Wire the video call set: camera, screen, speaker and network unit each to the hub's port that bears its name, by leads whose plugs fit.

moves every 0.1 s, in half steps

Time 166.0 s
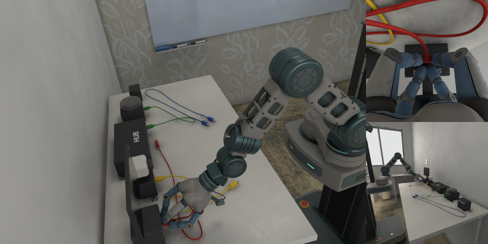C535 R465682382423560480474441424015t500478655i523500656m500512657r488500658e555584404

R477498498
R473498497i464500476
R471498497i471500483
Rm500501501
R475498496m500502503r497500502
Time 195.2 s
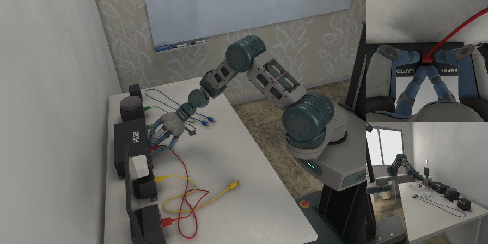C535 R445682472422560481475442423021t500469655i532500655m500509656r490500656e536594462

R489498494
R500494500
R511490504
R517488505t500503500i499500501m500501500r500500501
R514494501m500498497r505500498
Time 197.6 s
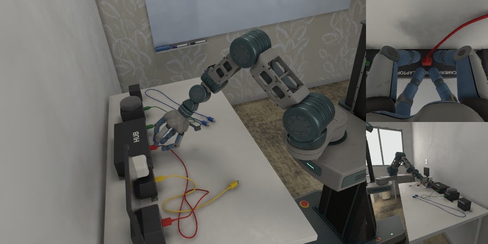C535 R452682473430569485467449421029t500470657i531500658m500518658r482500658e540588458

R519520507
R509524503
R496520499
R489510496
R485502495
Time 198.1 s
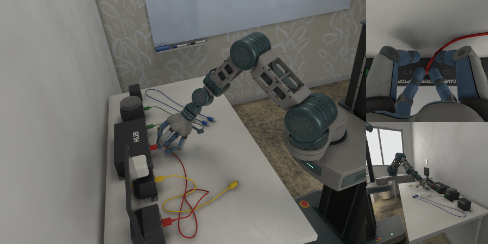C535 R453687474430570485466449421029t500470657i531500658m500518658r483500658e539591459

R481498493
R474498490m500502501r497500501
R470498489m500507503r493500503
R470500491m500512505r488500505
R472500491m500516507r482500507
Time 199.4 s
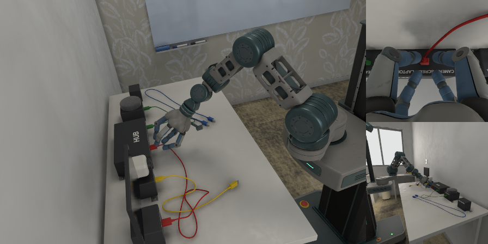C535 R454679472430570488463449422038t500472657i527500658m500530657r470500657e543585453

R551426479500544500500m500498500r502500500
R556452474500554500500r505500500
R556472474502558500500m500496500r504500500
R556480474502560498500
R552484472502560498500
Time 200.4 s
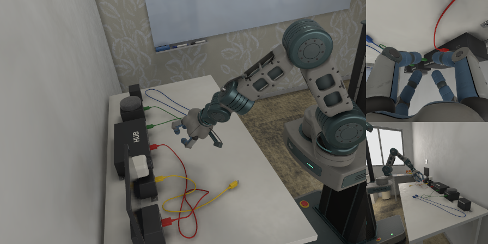C535 R481663459452570553414449489035t500473657i527500658m500527658r473500658e564572414

R537496469502562500500
R537498469502562500500
R537500469502560500500
R539500469500560500500e454542461
R537502467500560500500
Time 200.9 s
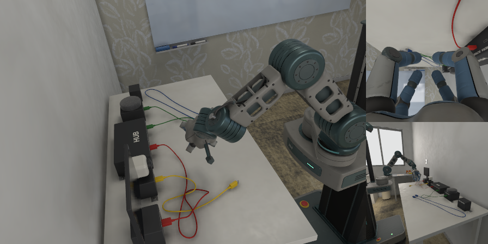C535 R492662452486570570421449535035t500473657i527500658m500527658r473500658e555580403

R538502465500560498500
R536504465502560498500
R536506465502560498500
R536508465500556500500e432524494
R533508468500552500500e434504508
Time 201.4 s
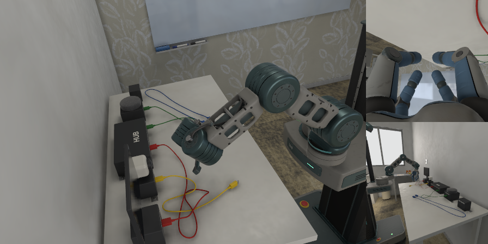C535 R501663443520569569446449567035t500473657i527500658m500527658r473500658e539589397

R533510468500552498500e435492522
R534512463500554498500e439490533
R537518459500556498500e449500534
R538528450498558498500e462510525
R535538445498554498500e481516507
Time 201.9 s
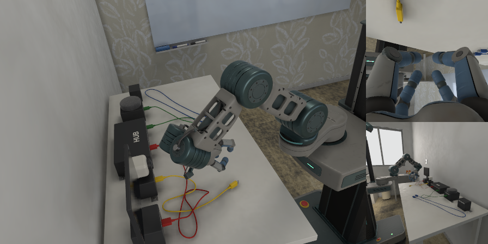C535 R512667430552569550487449585035t500473657i527500658m500527658r473500658e526588403

R531548446498540498500e499520486
R523550457498524500500e510524478
R512546477
R503532495498504500500
R500514500
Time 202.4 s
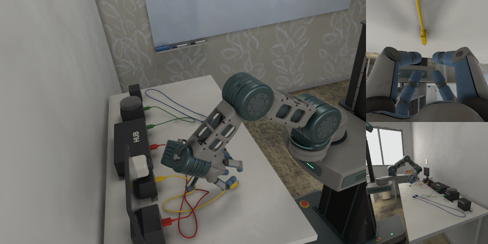C535 R518679421562569538504449586035t500473657i527500658m500527658r473500658e527594399

hold
R500500500
hold
R498500500
hold
hold
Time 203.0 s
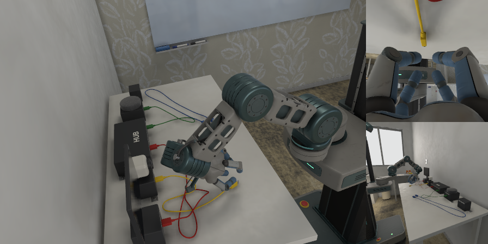C535 R517679421562569537505449586035t500473657i527500658m500527658r473500658e527595399

R500504500500498500500t500510500i489500500m500490500r511500500
R500508500t500502499i496500498m500496498r504500498
R500510498500498500500t500505497i491500496m500491496r509500496
R498510500t500505500i495500500m500495500r505500500
R498510500500498502500t500502501i498500501m500498501r502500501
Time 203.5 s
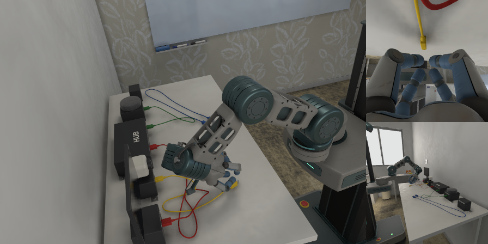C535 R517682421561569538503449586018t500480656i518500656m500518656r482500656e527596398

R498510498t500501502i500500502m500500502r501500502
R500510498500496500500
R498510500t500503499i495500498m500495498r505500498
R500510500t500503500i498500500m500498500r502500500
R500510500500498500500t500503499i496500499m500497499r504500499
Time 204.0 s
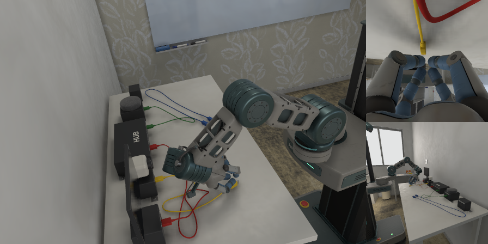C535 R517684421560569540502449586015t500482657i516500656m500516656r484500656e527598397

R500510500t500501500i500500501m500501501r499500501
R498510500500498502500t500502499i497500499m500497499r503500499
R500510500t500499501i502500501m500502501r499500501
R502510498t500502500i497500499m500497499r503500499
R503506495t500505498i493500497m500493497r507500497
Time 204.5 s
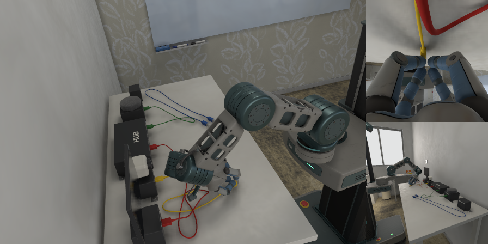C535 R517687421559570541501449586011t500485657i514500656m500515656r486500657e527600396

R505504493t500499501i501500501m500501501r498500501
R508502490
R508502488
R510508486t500496502
R510510486t500495502r499500500
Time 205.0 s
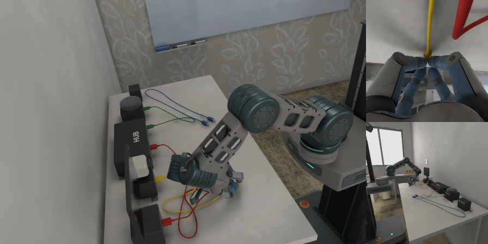C535 R519688418559570541501449586010t500487656i516500657m500516657r484500658e529600394

R508508490i501500500
R505504493498500498500
R500502498488500490500
R497500505476500482500t500501500i502500501
R494500509470500479500t500502499i503500501
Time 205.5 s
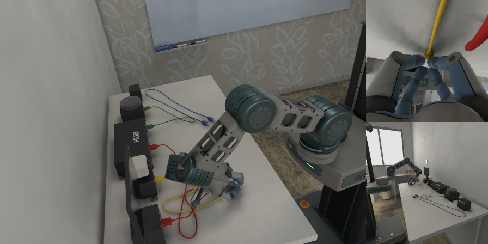C535 R520689417565568533497459591015t500482658i514500656m500516657r484500657e528601396

R496498509470500481500i504500502
R499500504479500487500
Ri505500502
R500500500
Ri506500502
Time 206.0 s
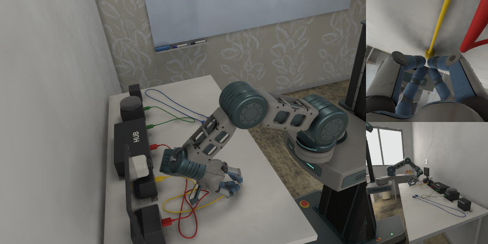C535 R519688417570567525494471595014t500483657i515500656m500516657r484500657e524601401

Ri506500503
Ri506500503
R500502500t500505500i499500502m500495500r505500500
R498506500i497500501
R498508498504500501500t500505500i496500501m500495500r505500500
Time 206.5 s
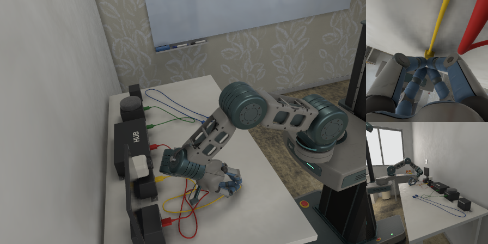C535 R519689417570567525494471595007t500487657i511500657m500513658r487500658e524601401

R500506498509500504500t500505500i496500501m500495500r505500500
R501502496514500510500t500505500i496500501m500494500r505500500
R505502495523500516500t500506499i496500500m500493499r506500499
R507502495530500521500t500505498i496500498m500494497r505500497
R507502493533500523500t500508496i490500495m500488494r511500495
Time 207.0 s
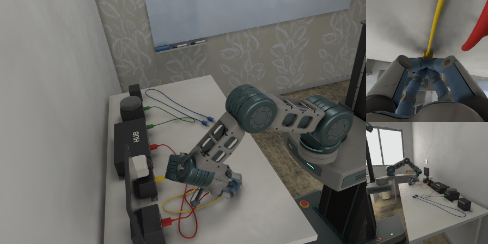C535 R519689416561570538499453588003t500489659i510500659m500512659r489500659e528601396

R505502495528500519500t500511494i485500492m500483491r515500492
R504502497516500511500t500511494i484500492m500483491r516500492
hold
R500502502
hold
R498502502t500510495i486500492m500485491r514500492
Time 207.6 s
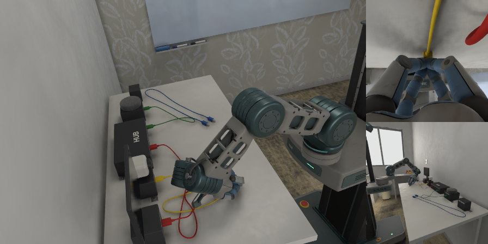C535 R520689416557570544503445583002t500490658i509500659m500511659r490500658e532601391

R495498507495498495500t500502497i495500495m500494495r505500495
R492496512486498490500t500491499i509500498m500507498r492500498
R492498514477500484500t500485499i517500499m500515499r484500499
R496498513472500481500t500486500
R496500513470500479500i510500501r490500501
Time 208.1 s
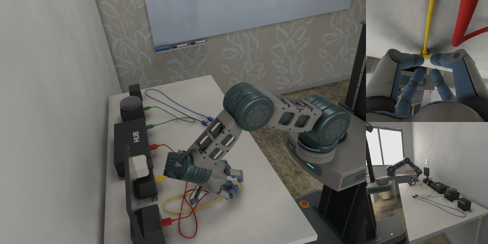C535 R519688418565569533496460592027t500478656i524500657m500524658r476500657e527600397

R496502511470500479500t500493501m500504500
R496502511477502484500t500495501
R499502506486502490500
R504500497500500500500t500501500
R506500489512500508500
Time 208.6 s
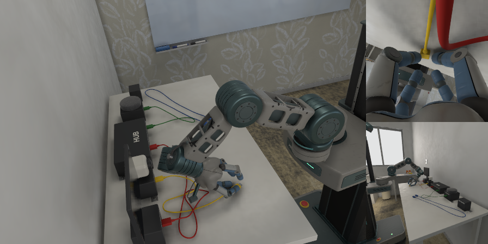C535 R519689419571566524493472596034t500473657i525500658m500526658r474500658e522601403

R506502487517500513500
R504502489521500515500t500501500
R503504491523500516500
R503504491526500518500
R505504493521500515500
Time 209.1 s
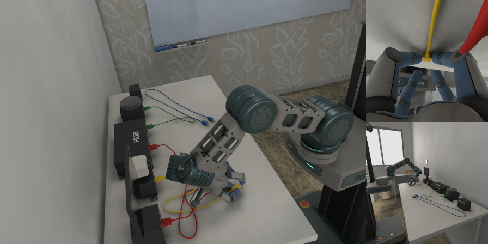C535 R519690417561570538499453588033t500474657i525500658m500526658r474500658e528601396

R503504495514500510500
R502502500507500505500
Ri501500500
hold
hold
Rt500505500i495500500m500495500r505500500
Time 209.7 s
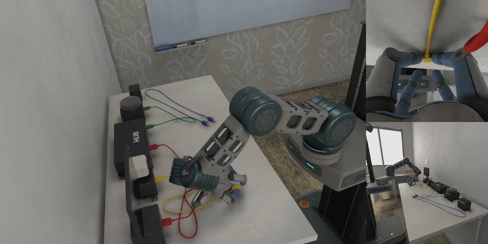C535 R520690417559570541501449586032t500474657i525500657m500526658r474500658e530602393

R500502500
Rt500499500i499500500m500495500r505500500
R500502500i501500500m500494500r506500500
Rm500495500r505500500
Rt500499500m500494500r506500500
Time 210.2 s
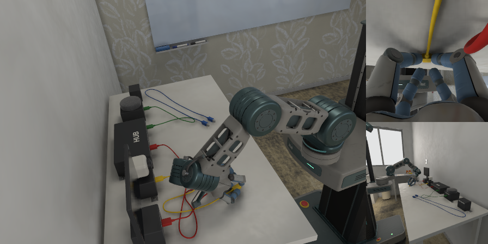C535 R520690417559570541501449586024t500475657i524500658m500518658r482500658e530602393

Ri501500500m500494500r506500500
Rm500494500r506500500
Rm500494500r506500500
Rm500494500r506500500
Rm500494499r506500499
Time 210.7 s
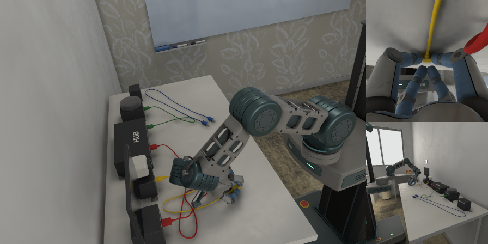C535 R520690417559570541501449586017t500475657i524500657m500511659r489500659e530602393

Rt500509497i485500494m500484491r516500491
Rt500523487i465500478m500465472r535500472
Rt500532479i453500463m500454455r546500455
Rt500526484i460500471m500460464r540500464
Rt500520489i467500478m500467473r533500473
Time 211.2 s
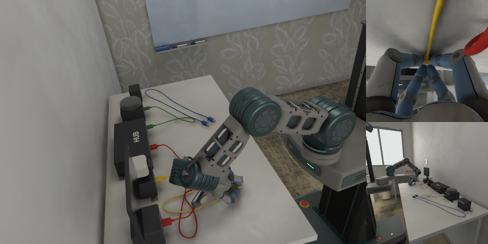C535 R520690417559570541501449586010t500479655i520500656m500508657r492500657e530602393

R500502500t500514493i475500485m500474481r526500481
Rt500513494i476500486m500475482r525500482
R500502500
hold
R500502500
hold
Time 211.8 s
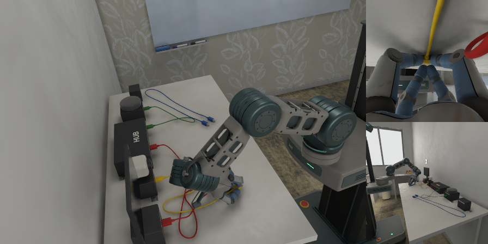C535 R520691417559570541501449586012t500478656i521500656m500509657r492500657e530602393

R500502500t500515493i475500486m500473481r526500481
R500504500t500519490i469500481m500468476r531500476
Rt500523487i464500475m500464469r536500469
Rt500526484i460500470m500460464r540500464
Rt500529482i456500465m500456458r543500458
Rt500532478i453500459m500454451r546500451
Ri453500458
Rt500530482i456500463m500477484r522500484
Rt500525486i459500469m500504501r496500501
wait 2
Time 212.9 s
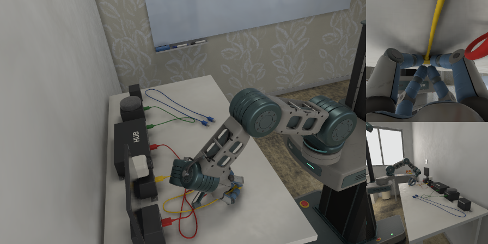C535 R520691416559570541501449586014t500479655i520500656m500512658r489500658e530602393

hold
hold
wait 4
R500492500
R500480500
R500464500
